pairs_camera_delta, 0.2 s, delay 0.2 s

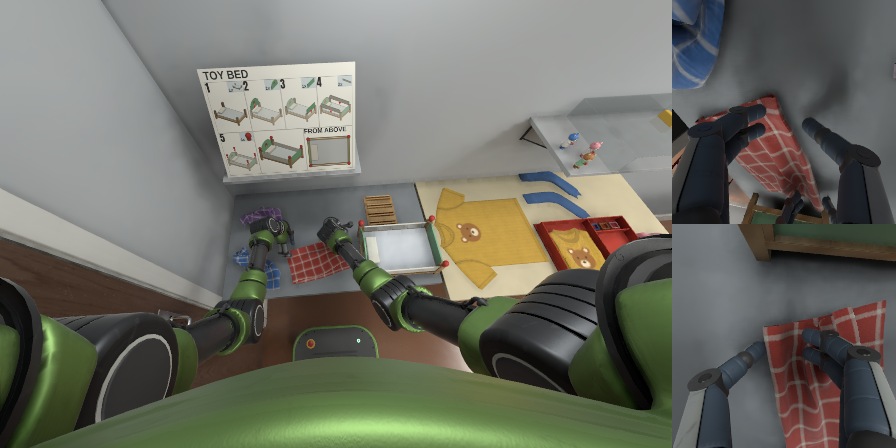R 8 70 1065, 19 45 87, 24 84 -48, 40, tips 0 -29 146, 12 28 146, -12 28 146. L -198 104 1048, 17 64 75, 18 -77 61, 40, tips 0 29 145, 12 -28 147, -12 -28 146. Base. Camera 1004, 0 -47 -88

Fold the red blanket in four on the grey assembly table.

R: position x=-4 y=-17 z=+10 thumb thumb_x=+0 thumb_y=+0 thumb_z=+0 index index_x=+0 index_y=+0 index_z=+0 middle middle_x=+0 middle_y=+0 middle_z=+0 | L: position x=-4 y=-16 z=+8 rotation rx=+3.3 ry=-0.8 rz=-0.6 grip=+1 thumb thumb_x=+0 thumb_y=+0 thumb_z=+0 index index_x=+0 index_y=+0 index_z=+0 middle middle_x=+0 middle_y=+0 middle_z=+0 | base forward=+0 left=+0 turn_left=+0.0
